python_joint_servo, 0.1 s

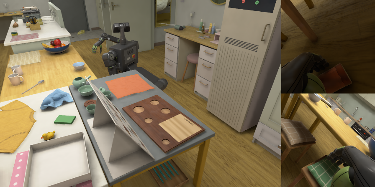R joints 77 31 -57 102 105 -69 -23, 417 19 701, -1 28 -96, -3 96 28, 81, tips 15 -1 125, 21 95 126, 4 95 125, -13 96 121, -27 95 107. L joints -18 1 33 52 129 19 -69, 117 447 31, 17 -6 -98, 1 -100 6, 80, tips 15 1 125, 21 -94 126, 4 -94 125, -13 -96 121, -28 -95 107. Torso joints 17. Base. Camera -1286 1489 1444, 51 -69 -52, -81 -58 -3
right.servo_j([1.347, 0.537, -0.993, 1.787, 1.834, -1.197, -0.407])
right.gripper.move(0.081)
right.move_thumb(0.015, -0.001, 0.125)
right.move_index(0.021, 0.095, 0.126)
right.move_middle(0.004, 0.095, 0.125)
right.move_ring(-0.013, 0.096, 0.121)
right.move_little(-0.027, 0.095, 0.107)
left.servo_j([-0.319, 0.009, 0.572, 0.911, 2.259, 0.338, -1.207])
left.gripper.move(0.080)
left.move_thumb(0.015, 0.001, 0.125)
left.move_index(0.021, -0.094, 0.126)
left.move_middle(0.004, -0.094, 0.125)
left.move_ring(-0.013, -0.096, 0.121)
left.move_little(-0.028, -0.095, 0.107)
torso.move(0.017)
base.move(0.000, 0.000, 0.000)

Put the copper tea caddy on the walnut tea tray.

right.move_thumb(0.015, 0.000, 0.124)
right.move_little(-0.028, 0.097, 0.107)
left.servo_j([-0.319, 0.009, 0.572, 0.911, 2.260, 0.338, -1.207])
left.gripper.move(0.078)
left.move_index(0.021, -0.094, 0.125)
left.move_middle(0.005, -0.094, 0.125)
left.move_ring(-0.013, -0.095, 0.121)
